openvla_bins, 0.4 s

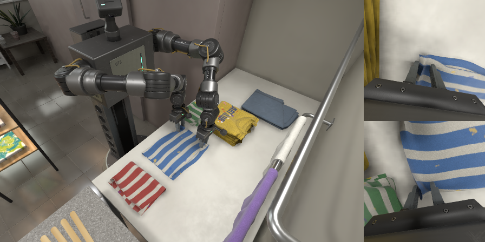R -8 40 1097, 5 79 61, -65 49 -58, 29. L 115 120 1028, -7 72 69, -64 50 -59, 29. Base. Camera 1649, 4 -70 -72

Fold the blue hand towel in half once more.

126 130 126 128 128 128 49 126 130 127 129 128 128 48 128 128 128
